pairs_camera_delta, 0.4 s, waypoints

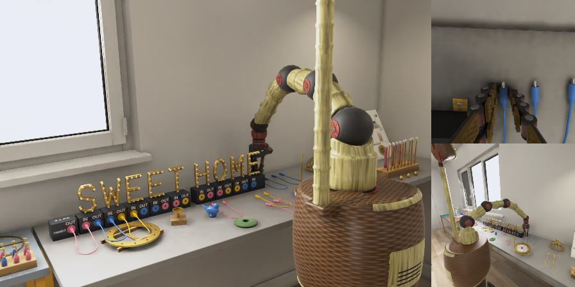R 213 174 2112, 0 96 27, 80 -17 58, 21. Base. Camera 671, -3 -97 -22

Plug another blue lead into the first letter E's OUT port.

position x=+0 y=+3 z=+0 rotation rx=-0.1 ry=+0.0 rz=+0.0 grip=-21 | base forward=+0 left=+0 turn_left=+0.0
